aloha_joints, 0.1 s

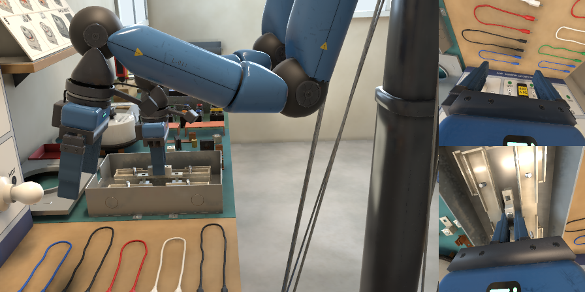R joints -26 9 83 0 -93 26, 451 -32 70, 0 0 -100, 0 100 0, 15. L joints 11 10 106 0 -101 -11, 526 305 203, 24 5 -97, -1 100 5, 94. Torso joints 845. Base. Camera 303 926 475, 0 -94 -35, -100 1 -3
[0.198, 0.166, 1.845, -0.001, -1.762, -0.198, 1.00, -0.458, 0.163, 1.450, 0.003, -1.615, 0.462, 0.16, 0.845, 0.000, 0.000, 0.000]

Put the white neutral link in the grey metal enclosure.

[0.199, 0.166, 1.844, -0.001, -1.762, -0.198, 1.00, -0.458, 0.166, 1.414, 0.003, -1.581, 0.462, 0.00, 0.845, 0.000, 0.000, 0.000]
